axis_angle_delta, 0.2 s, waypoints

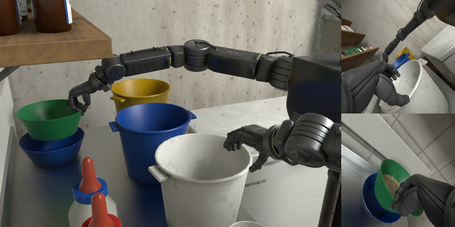R 697 -494 180, 20 -9 -98, 94 -27 21, 0, tips 12 23 104, 17 32 92, 4 33 88, -9 33 89, -20 40 88. L 395 64 241, 8 -43 -90, -9 90 -43, 48, tips 13 -9 104, 18 -70 105, 3 -69 105, -10 -70 102, -23 -72 92. Camera 776 597 607, -33 -86 -38, -93 36 0

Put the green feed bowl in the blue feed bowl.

right position: 0.9 0.1 -3.8; rotation: -0.99 -0.03 -0.16 2.4; thumb: 0.2 3.3 -1.5; index: -0.1 -0.9 -0.8; middle: -0.1 -0.7 -0.6; ring: 0.0 0.0 0.0; little: 0.0 0.1 0.0
left position: 0.0 0.0 0.0; rotation: -0.96 0.25 -0.12 0.1; gripper: 4.8; thumb: 0.0 0.0 0.0; index: 0.0 -0.1 0.0; middle: 0.0 0.0 0.0; ring: 0.0 0.0 0.0; little: 0.0 -0.1 0.0
